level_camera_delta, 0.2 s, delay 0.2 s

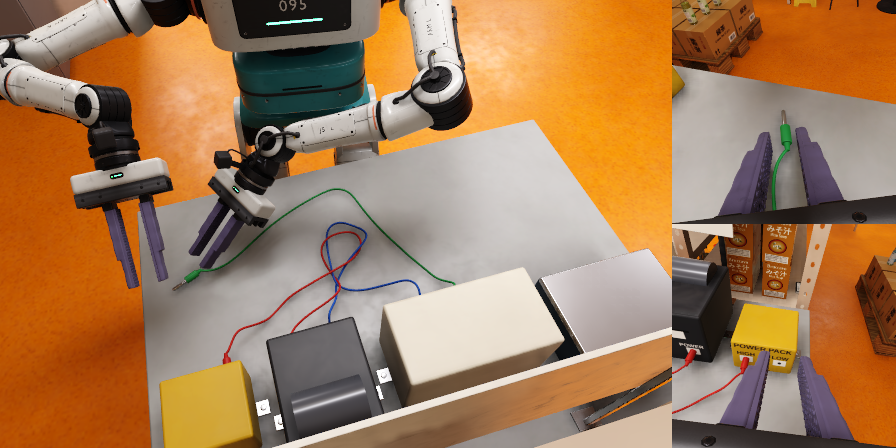R -303 642 345, 22 57 -79, -96 0 -27, 32. L -282 804 475, -59 60 -54, -67 1 74, 27. Base. Camera 1650, -3 83 56, 100 3 0

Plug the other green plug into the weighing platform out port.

R500500500500500500500 L478526480
